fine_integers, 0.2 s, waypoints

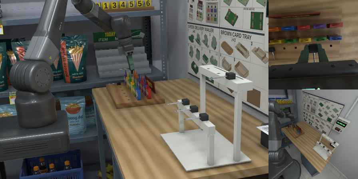R 510 360 171, 17 1 -99, 2 -100 -1, 23. Base. Camera 200 -1248 504, 19 95 -27, 98 -21 -6
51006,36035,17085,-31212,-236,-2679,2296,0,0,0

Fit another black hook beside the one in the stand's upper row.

53295,26715,20391,-31248,-128,-2789,3,13,77,0
